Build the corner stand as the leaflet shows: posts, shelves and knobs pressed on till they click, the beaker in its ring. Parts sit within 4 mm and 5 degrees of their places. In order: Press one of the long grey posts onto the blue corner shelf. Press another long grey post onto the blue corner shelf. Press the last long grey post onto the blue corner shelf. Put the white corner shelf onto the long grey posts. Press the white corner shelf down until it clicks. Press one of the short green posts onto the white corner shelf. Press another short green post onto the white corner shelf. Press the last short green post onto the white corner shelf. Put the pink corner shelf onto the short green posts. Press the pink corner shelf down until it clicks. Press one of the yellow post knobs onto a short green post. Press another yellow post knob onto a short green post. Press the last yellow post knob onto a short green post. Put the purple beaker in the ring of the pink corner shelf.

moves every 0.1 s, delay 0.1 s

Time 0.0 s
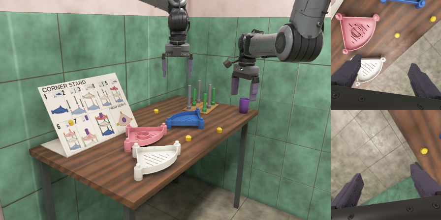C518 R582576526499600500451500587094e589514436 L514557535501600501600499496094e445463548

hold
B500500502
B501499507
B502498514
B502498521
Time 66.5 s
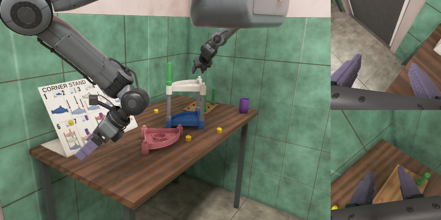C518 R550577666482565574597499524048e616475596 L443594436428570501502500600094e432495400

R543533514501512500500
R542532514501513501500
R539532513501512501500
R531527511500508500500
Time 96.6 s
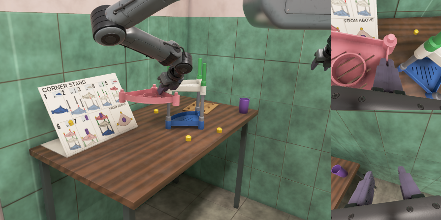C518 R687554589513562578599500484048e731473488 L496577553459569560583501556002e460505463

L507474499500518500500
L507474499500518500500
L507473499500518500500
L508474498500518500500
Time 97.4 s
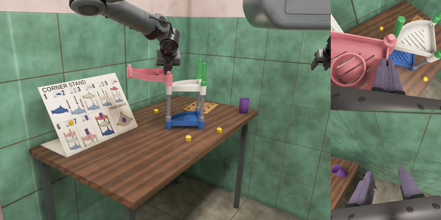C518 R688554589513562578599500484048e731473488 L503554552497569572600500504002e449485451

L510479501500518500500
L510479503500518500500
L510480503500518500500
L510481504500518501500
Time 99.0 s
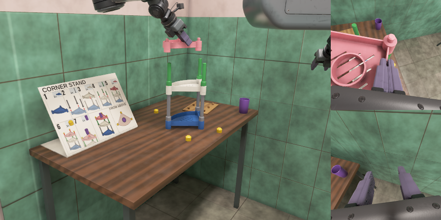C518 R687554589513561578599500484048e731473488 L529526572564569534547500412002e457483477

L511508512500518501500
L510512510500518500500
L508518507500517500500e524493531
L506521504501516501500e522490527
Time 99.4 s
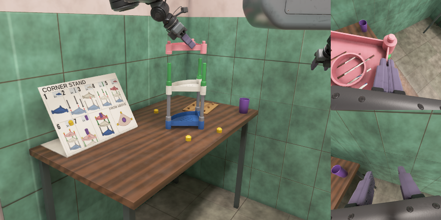C518 R687554589513561578599500484048e731473488 L534531577571569515520500402002e467481493

L502519502501513501500e518489520
L500515500500509500500e513490515
L499508500500505500500e507493508
L500502500
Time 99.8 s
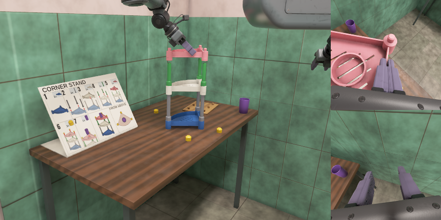C518 R687554589513561578599500484048e731473488 L535538578572569502503500400002e475477502

hold
hold
L500503500
L500507500
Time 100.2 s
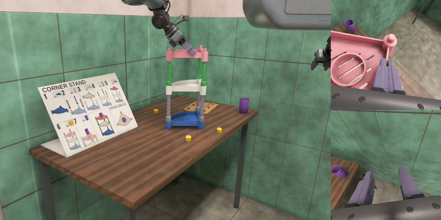C518 R687554589513562578599500484048e731473488 L535538578572570502502501400002e476476503

L500509500
L500508500
L499507500
L499507500
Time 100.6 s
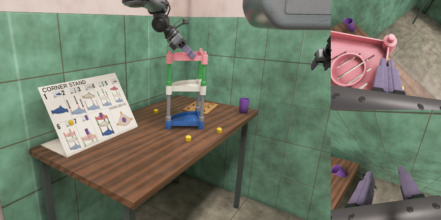C518 R688554589513562578599500484048e731473488 L535542578572570502502500400002e476478503

L500505500
hold
hold
L500501500500500500528
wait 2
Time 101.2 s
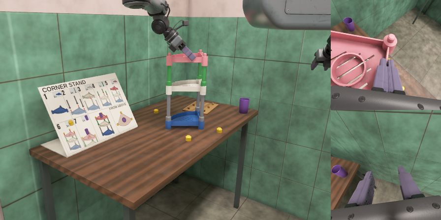C518 R687554589513562578599500484048e731473488 L535544578572569502502500400002e476479503

L500501500
hold
hold
hold
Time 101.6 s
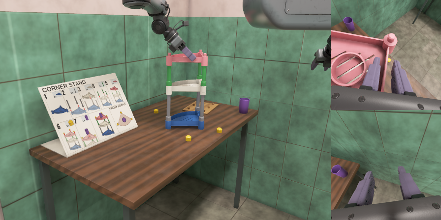C518 R687554589513562578599500484048e731473488 L534544578572569502502500400030e476479503

hold
L500498500
L500492500
L499487501500500500524
L497491503
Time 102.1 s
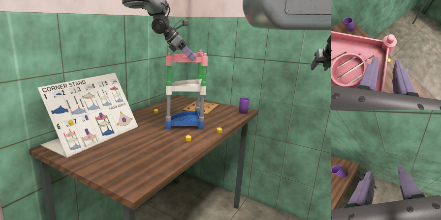C518 R688554589513562578599500484048e731473488 L535543578572569502502500400030e476478503

L495497504
L497499503
L499501501
L500505500e500498500
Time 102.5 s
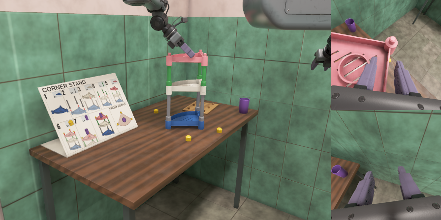C518 R687554589513561578599500484048e731473488 L533540579572569502502500400043e477476504

L500508500e500498500
L500510500
L500514498
L500518496
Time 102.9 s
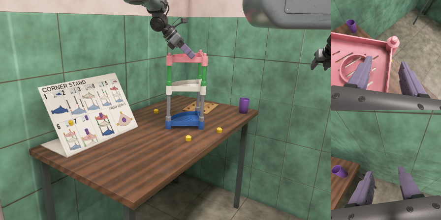C518 R687554589513561578599500484048e731473488 L533541580573569503502502400054e477476504

L501514496498500500500
L501498497
L501486497
L500486499
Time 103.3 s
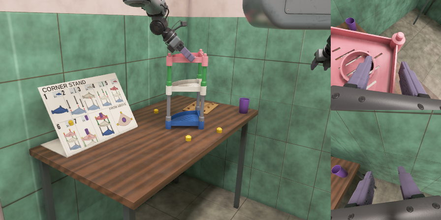C518 R687554589513561578599500484048e731473488 L533544580573569502502501400054e477477504

L500494500
hold
L500500500
hold
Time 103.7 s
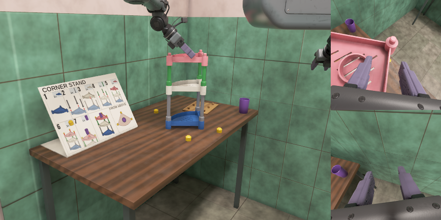C518 R688554589513562578599500484048e731473488 L533540579572569502502500400054e477475504

hold
L500505500
L500510500
L500514499
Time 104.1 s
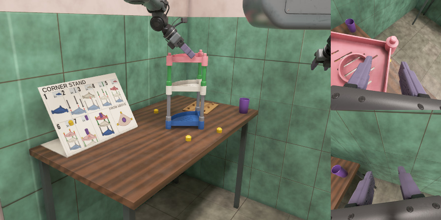C518 R687554589513561578599500484048e731473488 L533541580573569502502500400054e477475504

L500518497
L501519496
L500513498
L500506496
